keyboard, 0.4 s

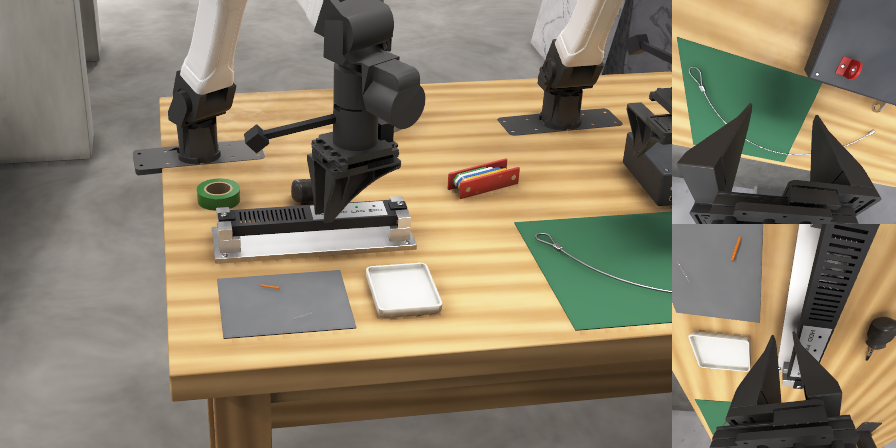R -8 717 1262, 0 100 0, -47 0 88, 22. L 450 669 1359, -2 100 2, 97 2 23, 75. Camera 788, 1 50 86, 100 -1 0

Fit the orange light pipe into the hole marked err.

R> a55 f21 s67 e38
